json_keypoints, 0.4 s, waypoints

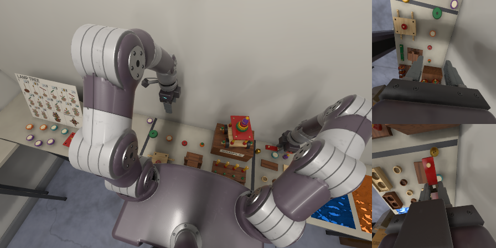R 424 -394 135, 1 0 -100, 100 5 1, 22. L 401 189 353, 0 0 -100, 100 0 0, 53. Base. Camera 7 16 914, 49 13 -86, 25 -97 0
{"right": {"points": [422.9, -393.4, 255.1, 402.9, -395.1, 135.0, 444.4, -392.8, 135.3]}, "left": {"points": [401.4, 189.0, 473.1, 437.8, 189.1, 353.1, 364.6, 189.0, 353.2]}, "base": [0.0, 0.0, 0.000]}

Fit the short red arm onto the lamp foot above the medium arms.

{"right": {"points": [403.5, -401.6, 293.1, 387.1, -402.5, 173.2, 418.6, -400.4, 173.1]}, "left": {"points": [401.1, 189.1, 473.1, 437.7, 189.9, 353.2, 364.6, 189.6, 353.1]}, "base": [-0.4, 0.0, 0.000]}
